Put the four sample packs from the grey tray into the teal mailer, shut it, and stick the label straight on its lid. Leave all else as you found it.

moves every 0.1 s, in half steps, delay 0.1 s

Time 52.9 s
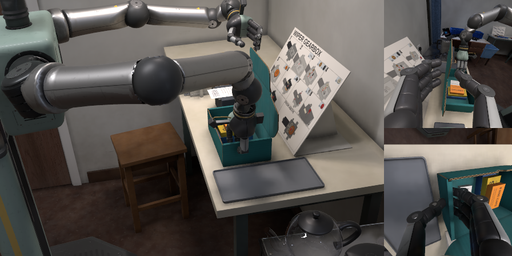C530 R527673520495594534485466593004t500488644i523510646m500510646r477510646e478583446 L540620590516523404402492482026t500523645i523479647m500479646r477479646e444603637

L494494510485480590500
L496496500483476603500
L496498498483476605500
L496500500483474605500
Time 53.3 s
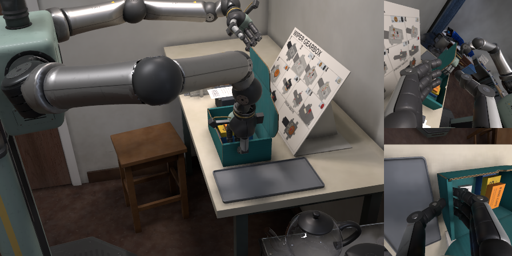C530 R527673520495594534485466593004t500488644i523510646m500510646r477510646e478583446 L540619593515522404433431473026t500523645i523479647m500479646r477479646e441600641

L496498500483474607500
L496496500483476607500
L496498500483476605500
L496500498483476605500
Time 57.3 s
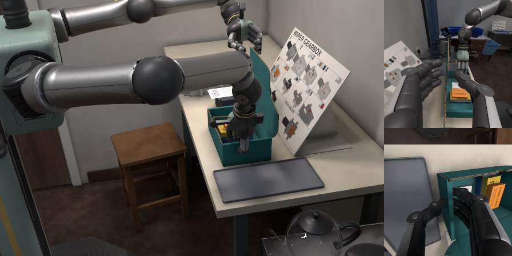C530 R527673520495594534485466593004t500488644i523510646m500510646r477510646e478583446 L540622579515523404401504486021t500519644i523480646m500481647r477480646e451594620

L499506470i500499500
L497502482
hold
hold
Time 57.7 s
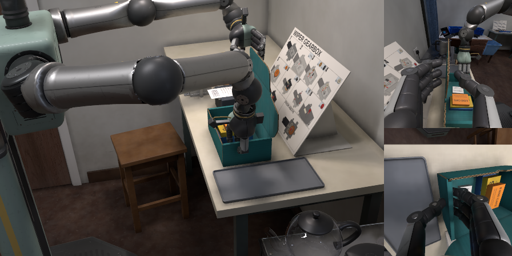C530 R527673520495594534485466593004t500488644i523510646m500510646r477510646e478583446 L541624572515523404401504486024t500521645i523480647m500480647r477480646e452595616

hold
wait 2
L494498502
hold
hold
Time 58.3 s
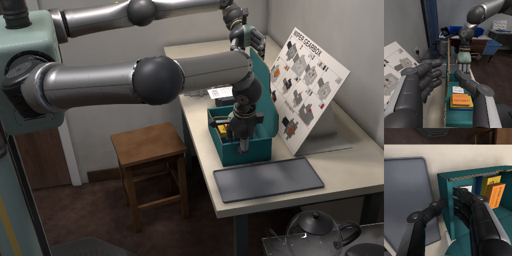C530 R527673520495594534485466593004t500488644i523510646m500510646r477510646e478583446 L541624572515523404401504486024t500522645i523480647m500480647r477480646e452595616

hold
Lt500496500i500503500m500504500r500503500
L494498498t500494500i500505500m500505500r500504500
L494498500m500505500r500504500
Lt500494500i500505500m500505500r500504500
Lt500494500i500505500m500505500r500504500
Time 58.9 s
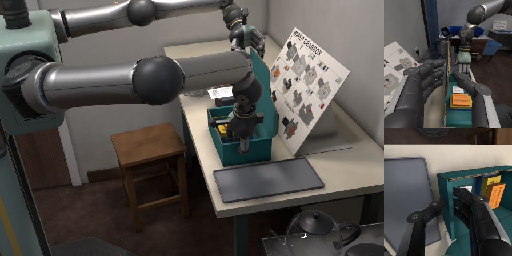C530 R527673520495594534485466593004t500488644i523510646m500510646r477510646e478583446 L541624572515523404401504486015t500517645i523484647m500484647r477484646e452595616

L494498500500500496500t500494500i500505500m500505500r500504500
L488498500502500484500t500494500i500505500m500505500r500504500e498504508
L482500499503500474500t500494500i500505500m500505500r500504500e495508520
Rt500521490i500485493m500485493 L482498499503500474500t500494500i500505500m500505500r500504500e496508514
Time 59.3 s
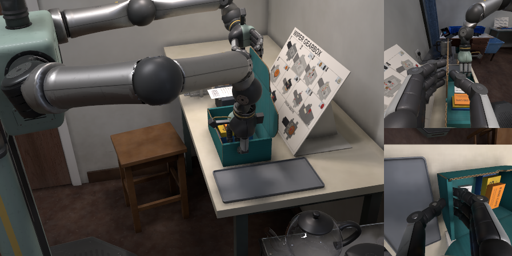C530 R527673520495594534485466593004t500488644i523510646m500510646r477510646e478583446 L541624572517523404402512485003t500511645i523489647m500490647r477488646e452595616

L486498498503500480500t500499500i500501500m500506500r500505500e500504502
L488500498504500484500m500501499r500505500e500502498
L486502496504502486500m500500499r500505500e500506502
L482508489502504488500t500491496i500506498m500504498r500501499e493528528
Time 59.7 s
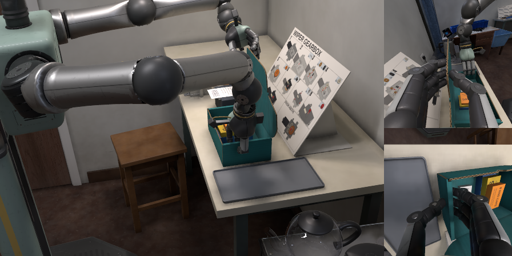C530 R527673520495594534485466593005t500488644i523510646m500510646r477510646e478583446 L539624572521522405405527486001t500510646i523489648m500492647r477493647e452596617

L484504492502502484500t500482492i500511496m500510497r500505497e482554557
L486498502503500476500t500474486i500516493m500515494r500509495e470582573
L484498506505498468500t500474484i500518492m500516493r500511494e470596563
L480502507505498464500r500509496e467588545
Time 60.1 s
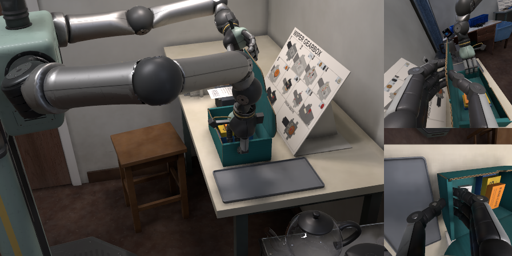C530 R527673520495594534485466593005t500488644i523510646m500510646r477510646e478583446 L537625570522521405409540487000t500508645i523488648m500493647r477496645e448607627

L478504505507498456500t500475485e461576545
R496500496 L476510501508500444500e453568549
L474518501510502436500i500520491r500506497e451562543
L476524501510502432500
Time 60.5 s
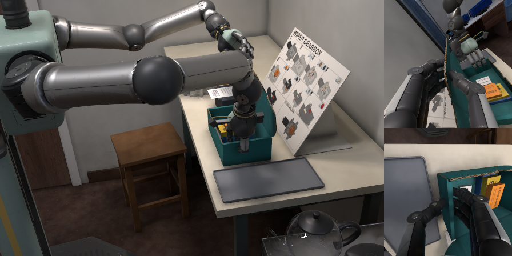C530 R527673521495594534485466593004t500488644i523510646m500510646r477510646e478583446 L533626570530516406429570490000t500508645i523487648m500493647r477497645e439625638

L480530501510500430500
L484532502512500430500
L488534502512500430500
L492536504512502430500
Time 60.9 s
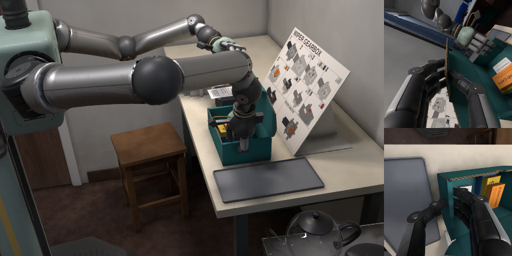C530 R527673521495594534485466593004t500488644i523510646m500510646r477510646e478583446 L530631570536506407474596496000t500507645i523489648m500492647r477496645e430638643

L498536504510502432500
L500534504510500434500i500518492m500516492r500509496
L502532506510500436500
L506528506510502440500
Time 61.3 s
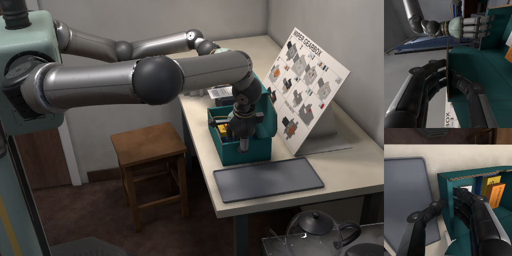C530 R527673521495594534485466593004t500488644i523510646m500510646r477510646e478583446 L530638570536495407524597504000t500507645i523490647m500492647r477495645e426643644

L508526508508500444500
L508524508509500448500
L508520508509500454500
L508518508507500460500
